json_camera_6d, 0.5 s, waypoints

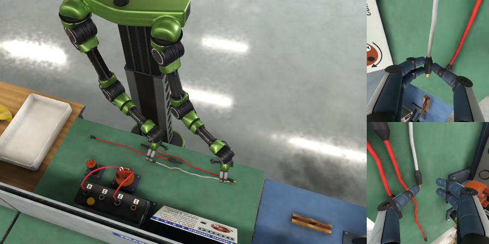R -188 207 1972, -26 78 56, -29 49 -82, 33, tips 0 -26 145, 12 24 147, -12 24 147. L 229 322 1883, -2 85 52, 29 -50 82, 10, tips 0 14 144, 12 -13 146, -12 -12 146. Base. Camera 1852, 0 -52 -85
{"right": {"position": [-0.188, 0.207, 1.972], "rotation": [0.919, 0.381, -0.100, -0.293, 0.489, -0.821], "gripper": 0.033, "thumb": [0.000, -0.026, 0.145], "index": [0.012, 0.024, 0.147], "middle": [-0.012, 0.024, 0.147]}, "left": {"position": [0.229, 0.322, 1.883], "rotation": [-0.958, -0.163, 0.235, 0.285, -0.499, 0.819], "gripper": 0.010, "thumb": [0.000, 0.014, 0.144], "index": [0.012, -0.013, 0.146], "middle": [-0.012, -0.012, 0.146]}, "base": [0.000, 0.000, 0.000]}

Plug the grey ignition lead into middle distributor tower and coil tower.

{"right": {"position": [-0.182, 0.218, 1.987], "rotation": [0.919, 0.383, -0.094, -0.322, 0.590, -0.740], "gripper": 0.025, "thumb": [0.000, -0.023, 0.145], "index": [0.012, 0.021, 0.146], "middle": [-0.012, 0.022, 0.146]}, "left": {"position": [0.229, 0.322, 1.883], "rotation": [-0.958, -0.163, 0.235, 0.285, -0.498, 0.819], "gripper": 0.000, "thumb": [0.000, -0.001, 0.137], "index": [0.012, 0.002, 0.140], "middle": [-0.012, 0.003, 0.140]}, "base": [0.000, 0.000, 0.000]}
